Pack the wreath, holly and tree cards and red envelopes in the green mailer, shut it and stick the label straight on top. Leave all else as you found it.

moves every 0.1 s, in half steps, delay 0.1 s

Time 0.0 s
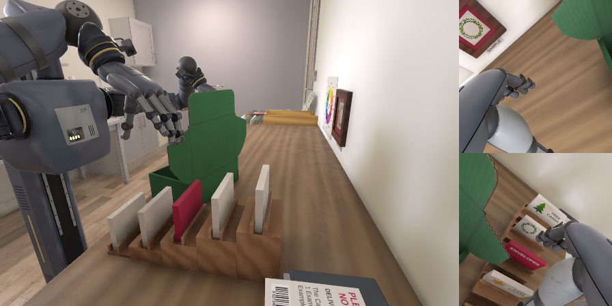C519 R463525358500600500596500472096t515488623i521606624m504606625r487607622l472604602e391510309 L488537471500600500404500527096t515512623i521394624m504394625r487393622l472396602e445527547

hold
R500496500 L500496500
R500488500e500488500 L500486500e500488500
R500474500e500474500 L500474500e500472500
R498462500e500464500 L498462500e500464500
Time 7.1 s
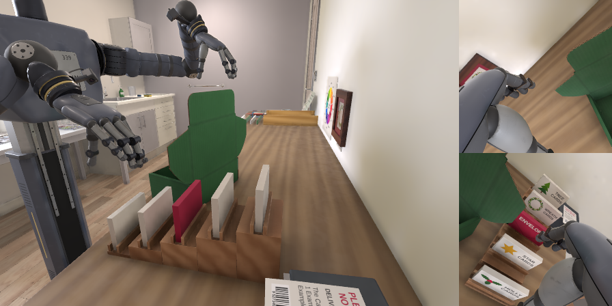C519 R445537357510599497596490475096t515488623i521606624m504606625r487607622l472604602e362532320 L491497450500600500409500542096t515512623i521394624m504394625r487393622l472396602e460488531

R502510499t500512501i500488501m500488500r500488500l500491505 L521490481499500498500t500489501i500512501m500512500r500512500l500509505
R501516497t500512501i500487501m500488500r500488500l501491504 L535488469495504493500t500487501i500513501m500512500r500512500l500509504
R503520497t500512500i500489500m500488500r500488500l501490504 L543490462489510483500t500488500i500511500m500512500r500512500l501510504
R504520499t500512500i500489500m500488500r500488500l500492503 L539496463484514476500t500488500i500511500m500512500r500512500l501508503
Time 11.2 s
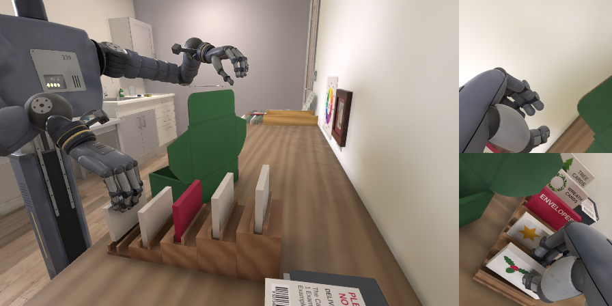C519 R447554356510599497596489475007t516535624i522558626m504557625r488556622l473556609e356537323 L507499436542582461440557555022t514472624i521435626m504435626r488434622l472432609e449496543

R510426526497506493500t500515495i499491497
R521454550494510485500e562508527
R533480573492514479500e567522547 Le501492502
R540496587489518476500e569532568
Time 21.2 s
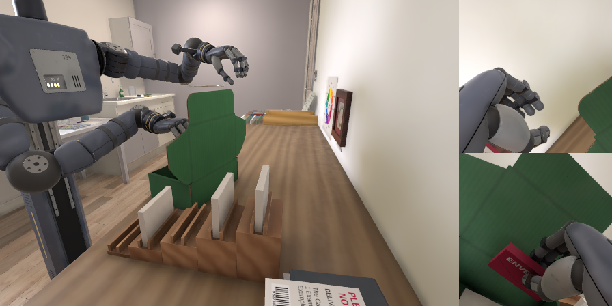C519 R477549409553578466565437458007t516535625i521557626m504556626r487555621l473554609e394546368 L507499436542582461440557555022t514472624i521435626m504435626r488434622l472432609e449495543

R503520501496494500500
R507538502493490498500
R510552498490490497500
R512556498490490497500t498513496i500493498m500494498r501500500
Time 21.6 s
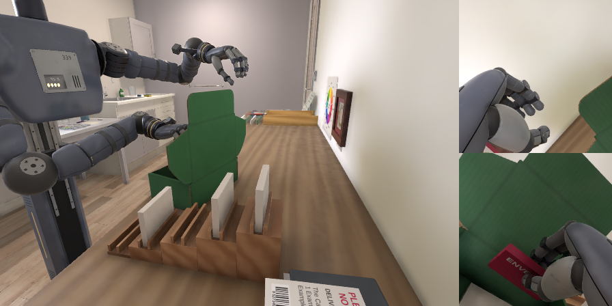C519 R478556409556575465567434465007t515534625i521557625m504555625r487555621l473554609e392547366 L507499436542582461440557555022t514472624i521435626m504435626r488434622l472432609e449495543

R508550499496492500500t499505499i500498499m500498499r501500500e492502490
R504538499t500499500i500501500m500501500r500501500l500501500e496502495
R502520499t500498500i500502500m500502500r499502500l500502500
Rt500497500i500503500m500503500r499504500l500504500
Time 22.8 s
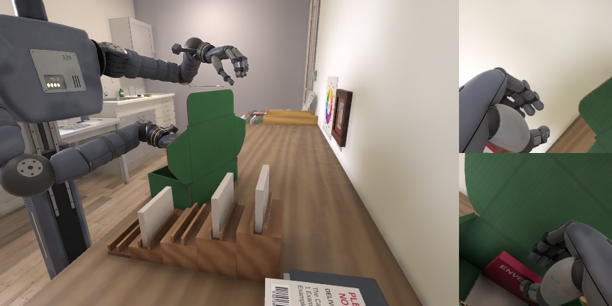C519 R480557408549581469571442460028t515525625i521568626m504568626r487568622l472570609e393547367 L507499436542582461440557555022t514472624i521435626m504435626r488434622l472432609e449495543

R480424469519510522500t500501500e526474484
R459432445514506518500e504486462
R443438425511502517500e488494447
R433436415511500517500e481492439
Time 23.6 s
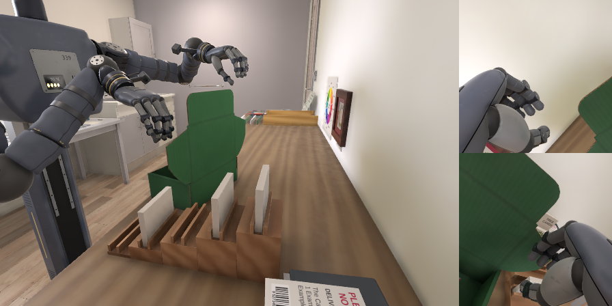C519 R458528379525596486581471449028t515526625i521568626m504569626r487569622l472571609e389545354 L507499436542582461440557555022t514472624i521435626m504435626r488434622l472432609e449495543

R504474400507490517500e492522546
R544496404506486515500e505482464
R579514411502482512500e508454405
R598528421503480507500e507446403
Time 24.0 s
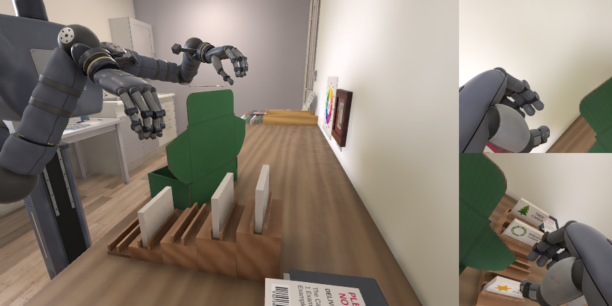C519 R465526360515599492589483457028t515526625i521568626m504569626r487569622l472571609e389544351 L507500436542582461440558555022t514472624i521435626m504435626r488434622l472432609e449495543

R608534430504480505500e513454439
R608534437504482505500
R603534445501482504500
R593536453501484502500
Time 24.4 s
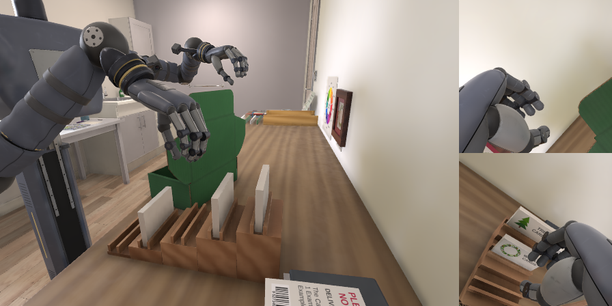C519 R487533346511599496595489470028t515526625i521568626m504569626r487569622l472571609e394534342 L507499436542582461440558555022t514472624i521435626m504435626r488434622l472432609e449495543

R573534472501490502500e526470494
R548532492500496500500e515476490
R524520501e503488492
R508510503
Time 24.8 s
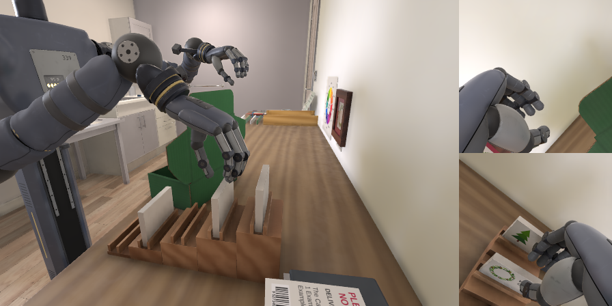C519 R498539342510600497596490475028t515526625i521568626m504569626r487569622l472571609e398529341 L507499436542582461440557555022t514472624i521435626m504435626r488434622l472432609e449495543

hold
hold
hold
hold
R498510501
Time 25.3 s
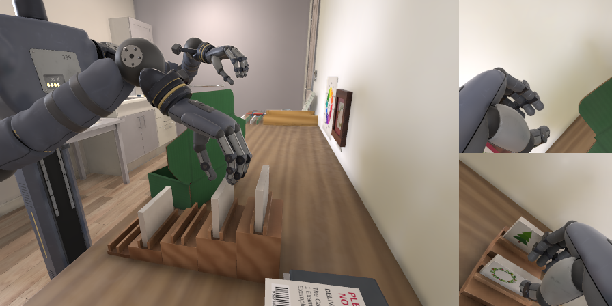C519 R498539343510599497596490475028t515526625i521568626m504569626r487569622l472571609e398529341 L507500436542582461440557555022t514472624i521435626m504435626r488434622l472432609e449495543

R496522501500502500500t500505500i500495500m500495500r500495500l500496500
R496528501t500506500i500494500m500494500r500494500l500495500
R498528501500502500500t500506500i500494500m500494500r500494500l500495500
R500524500t500505500i500494500m500494500r500494500l500495500
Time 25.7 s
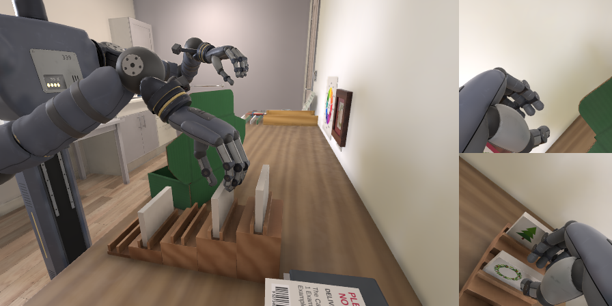C519 R498544343510599497596490474018t515530625i521563626m504564626r487564622l472567609e396531342 L507499436542582461440557555022t514472624i521435626m504435626r488434622l472432609e449495543

R500522500t500505500i500494500m500494500r500494500l501495500
R498512501t499505500i500494500m500494500r500494500l501495500
R498504501t499501499i500494499m500494499r500498499l500495500
Rt500507498i500497499m500498499r501498499l500493500
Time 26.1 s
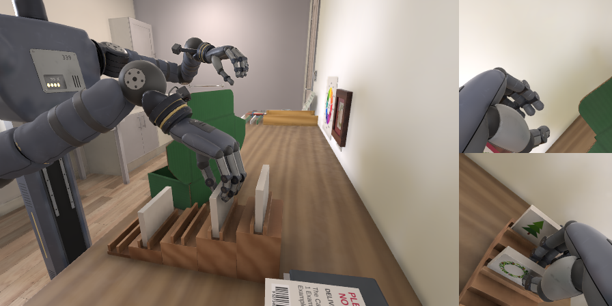C519 R498547343510599497596489473009t515534625i521558626m504558626r487558622l473560609e396533342 L507499436542582461440557555022t514472624i521435626m504435626r488434622l472432609e449495543

Rt501514495i499495498m500498498r501498499
Rt502519493i499494497m500498498l500497500
Rm500497498l501499500
Rt502517494i500493497l501498499
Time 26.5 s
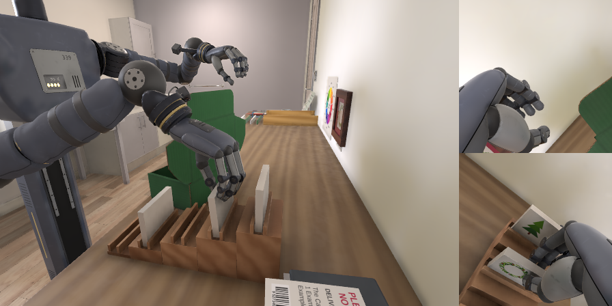C519 R497547343510599497596490474007t515535624i521557625m503558625r488558622l472557610e396533342 L507499436542582461440557555022t514472624i521435626m504435626r488434622l472432609e449495543

hold
R500498500
R500482500l500498500
R499462498
R490450497
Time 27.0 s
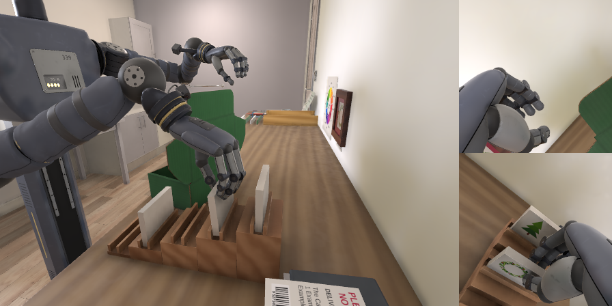C519 R497544343510599497596490474007t515535624i521557625m503557625r488558622l472557610e397531342 L507500436542582461440557555022t514472624i521435626m504435626r488434622l472432609e449495543

R473452496
R440470489i499491497l501498499
R409488486500502500500
R389500500499508496500
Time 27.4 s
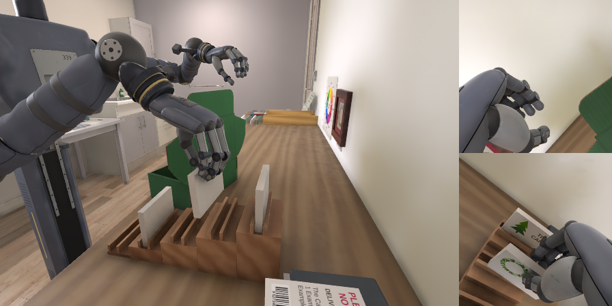C519 R486537341510599497596489473007t516536624i521558626m503557625r488556621l473554609e390534337 L507500436542582461440557555022t514472624i521435626m504435626r488434622l472432609e449495543

R379500521497514493500
R380500544496520489500
R388502565495524487500
R401504583492526484500
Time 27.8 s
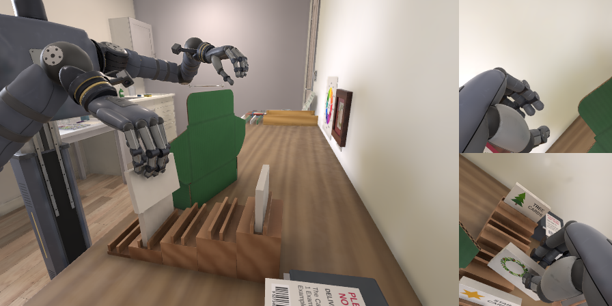C519 R461537349518598492590480461007t516536624i521558626m503557625r488556621l473554609e373545337 L507499436542582461440557555022t514472624i521435626m504435626r488434622l472432609e449495543

R419508596491524482500
R456512609490520480500t500515495l500501500e494536556
R496516617489514478500e522528567
R533518618488506479500e539520573
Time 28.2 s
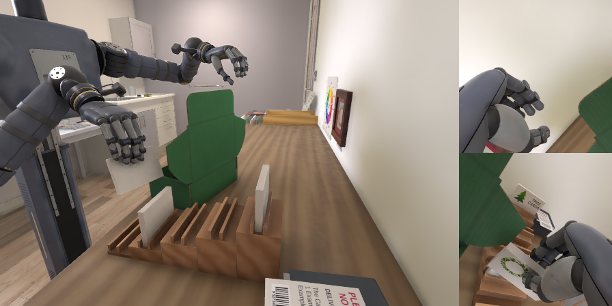C519 R452539371531593480579463450007t516536624i521558626m503557625r488556621l473555609e370552349 L507499436542582461440557555022t514472624i521435626m504435626r488434622l472432609e449495543

R555520614488502481500e546512574
R564520610488500481500e549504571
R565522606488500481500e546500570
R564528598488498481500e541496566
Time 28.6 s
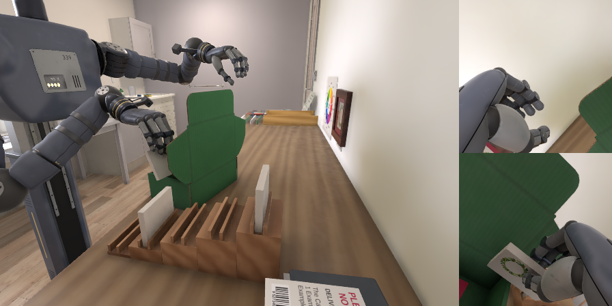C519 R465543394544585471572448454007t516536624i521558626m503557625r488556621l473555609e381554364 L507500436542582461440557555022t514472624i521435626m504435626r488434622l472432609e449495543

R560532588491498482500e542488548
R549528565492498486500t499515495i500490496m501497499e544480524
R532520539494500490500e539478506
R515510518e521486498
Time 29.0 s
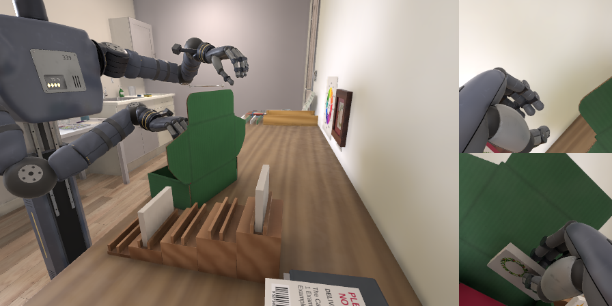C519 R476548409553578466566437458007t516536624i521558625m504557625r488557621l473556609e390550371 L507500436542582461440557555022t514472624i521435626m504435626r488434622l472432609e449495543

hold
hold
hold
R499516503496496500500e503496486
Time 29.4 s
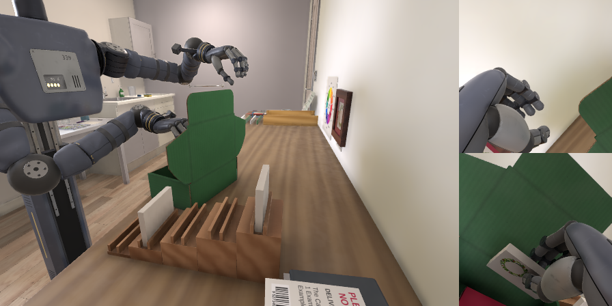C519 R476549409553578466565437458007t516536624i521558625m504557625r488557621l473556609e390549371 L507499436542582461440558555022t514472624i521435626m504435626r488434622l472432609e449495543

R498532507492492497500e499496481
R500540504490492497500
R500540504493492498500t499511496i499493498m500498499
R501538502496496500500t500504499i500498499m500499500r499500500
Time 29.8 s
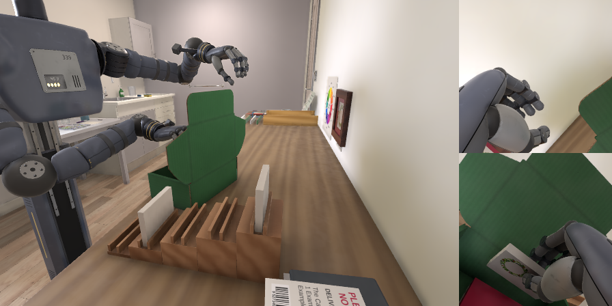C519 R476556410556575464566434466007t516536624i521558625m504558625r488557621l473556609e389550368 L507499436542582461440557555022t514472624i521435626m504435626r488434622l472432609e449495543

R502532499t500499500i500501500m500501500r500501500l500501500
R502518499t500498500i500502500m500502500r500502500l500503500
Rt500497500i500503500m500504500r501504500l500504500
R500500500t500496500i500504500m500504500r500505500l500504500
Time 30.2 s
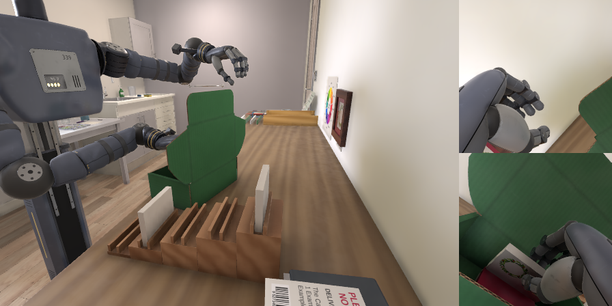C519 R477561410556574464566433466012t516533624i521561625m504560625r488559622l473558609e388550369 L507500436542582461440557555022t514472624i521435626m504435626r488434622l472432609e449495543

Rt500497500i500503500m500503500l500503500
hold
R500496500t500497500i500503500m500504500r500505500l500506500
R500482500506502504500t499495500i500505500m500506500r500506500l500509500
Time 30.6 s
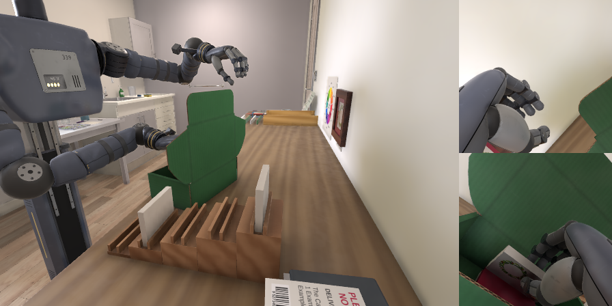C519 R477561410556574464566433466020t516529624i521564625m504564625r488564622l472563609e388550369 L507499436542582461440557555022t514472624i521435626m504435626r488434622l472432609e449495543

R501464497511504513500t499496500r500505500l500508500e519490504
R502444493518506519500e540474497
R498430488522508524500e551460489
R484430470519506522500e534468478
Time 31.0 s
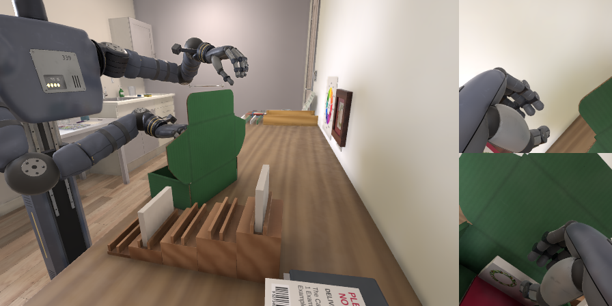C519 R476550409545585472572447456028t515525624i521568625m504569625r488569622l472570609e395545368 L507499436542582461440557555022t514472624i521435626m504435626r488434622l472432609e449495543

R465436449514504520500e509484467
R448442426512502519500e490494452
R441442414511500517500e483494444
R445448414508500516500e483492446
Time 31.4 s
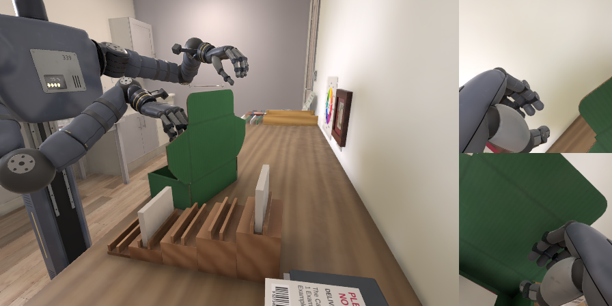C519 R466537396532593480578462450028t515525624i521568625m504569625r488569622l472570609e394543358 L507499436542582461440558555022t514472624i521435626m504435626r488434622l472432609e449495543

R453452422508500516500e480502471
R468456418508498516500e476516499
R487460406508496516500e483510496
R519470400508492514500e500482461
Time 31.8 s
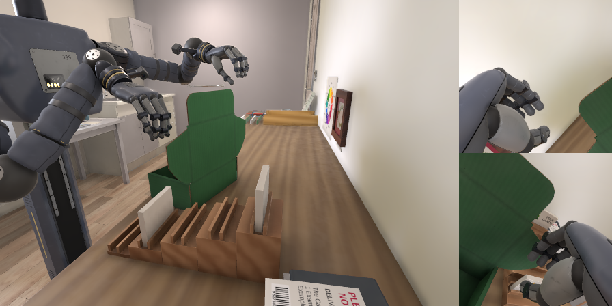C519 R459528378521597488583475450028t515525624i521568625m504569625r488569622l472570609e390545354 L507499436542582461440558555022t514472624i521435626m504435626r488434622l472432609e449495543

R557482405505488513500e509456430
R586496413504486509500e515452439
R600504427502486506500e519460465
R606510435501486504500
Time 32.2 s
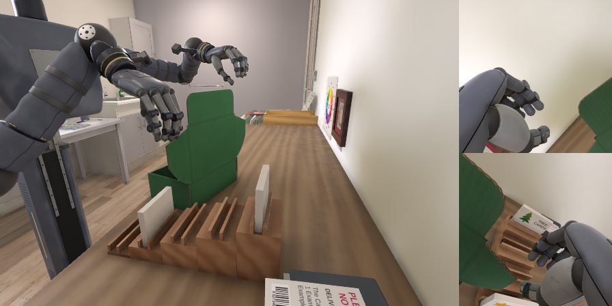C519 R474526359514599493589484458028t515525624i521568625m504569625r488569622l472570609e393536343 L507500436542582461440557555022t514472624i521435626m504435626r488434622l472432609e449495543

R607510439501484504500
R609512438501484502500e536452488
R608512437503484501500e540436480
R603514439503486501500e542432488
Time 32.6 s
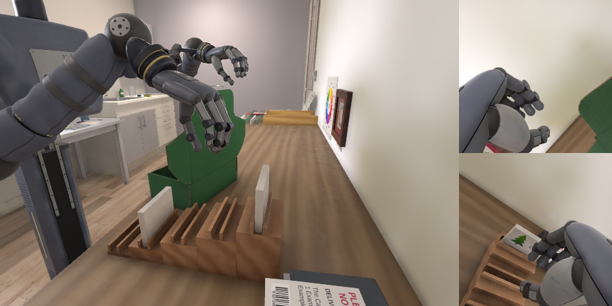C519 R497528346511599496594488469028t515525624i521568625m504569625r488569622l472570609e401524340 L507500436542582461440557555022t514472624i521435626m504435626r488434622l472432609e449495543

R593514447501488502500
R575518467500492500500
R554524490499496498500
R530522501
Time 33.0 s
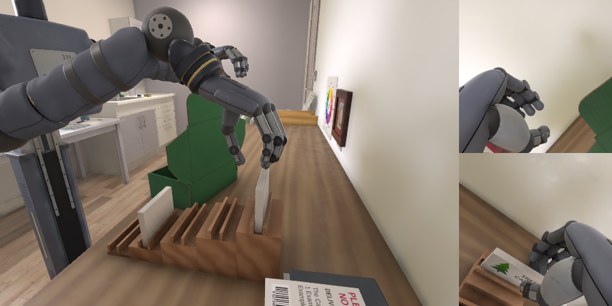C519 R513532338510599499596490475028t515525624i521568625m504569625r488569622l472570609e410514343 L507500436542582461440557555022t514472624i521435626m504435626r488434622l472432609e449495543

R512512504497500499500
hold
hold
hold
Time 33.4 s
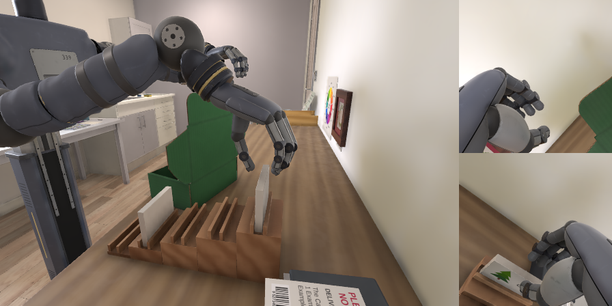C519 R515533338510599498596489475028t515525624i521568625m504569625r488569622l472570609e410513344 L507499436542582461440557555022t514472624i521435626m504435626r488434622l472432609e449495543

hold
R502512499
R500524500t500505500i500496500m500496500r500496500l500496500
R498532501t500506500i500495500m500495500r500495500l500495500
R500530500t500506500i500495500m500495500r500495500l500495500
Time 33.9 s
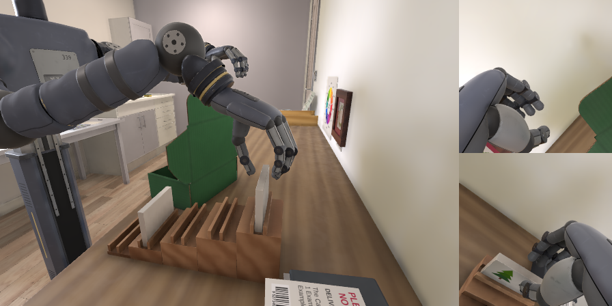C519 R515537338510599497596489475024t515528625i521566626m504567625r488566622l472568609e410515344 L507499436542582461440557555022t514472624i521435626m504435626r488434622l472432609e449495543

R500526500t500505500i500495500m500495500r500495500l500495500
R500522500t500504500i500495500m500495500r500495500l500495500
R500514500t500504500i500494500m500495500r500495500l500495500
Rt499504500i500494500m500495500r500495500l500495500
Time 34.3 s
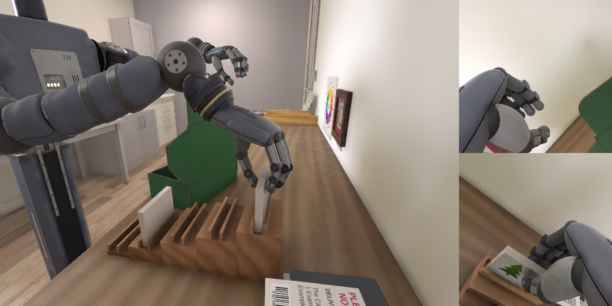C519 R515542338510599497596489475011t516534625i521560626m504560626r488560622l472562609e409517345 L507499436542582461440557555022t514472624i521435626m504435626r488434622l472432609e449495543

Rt499500500i500499500m500494500r500495500l500495500
Rt500505498i499498499m500499499r500499500l500495500
Rt501513496i499495498m500500499r500499499
Rt502519494i499492497m500499498r500498499l501499500
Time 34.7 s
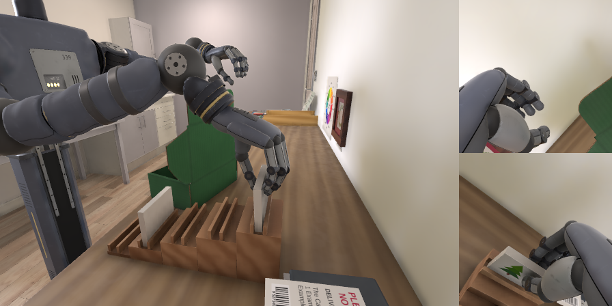C519 R515542338510599497596489475009t515533625i521557625m504557626r487557622l472556609e409517345 L507499436542582461440558555022t514472624i521435626m504435626r488434622l472432609e449495543

Rt502518494m500497498r500498499l501498500
hold
R500498500
R500482500i500492497l501497499
R499464498
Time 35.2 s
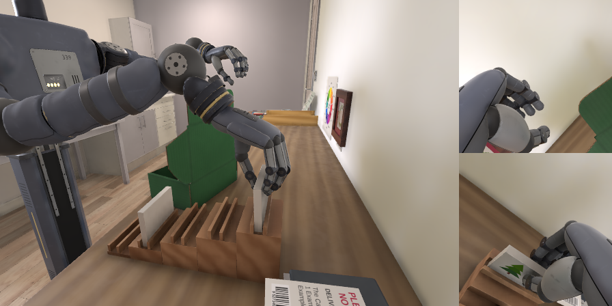C519 R515541338510599497596490475007t515534625i521557625m504557625r487557622l472556610e409517345 L507500436542582461440557555022t514472624i521435626m504435626r488434622l472432609e449495543

R491450499m500498499
R477450500
R449468501
R420490499
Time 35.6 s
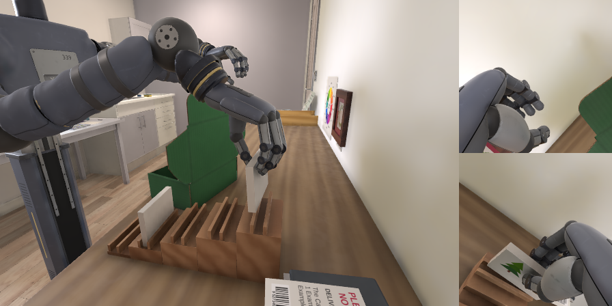C519 R510532339511599497596489475007t516535624i521558626m504557625r487556621l472554609e407517341 L507499436542582461440558555022t514472624i521435626m504435626r488434622l472432609e449495543

R397502499
R382502501
R376502507500502500500
R377504515499506498500t500516494i499490496e413544465
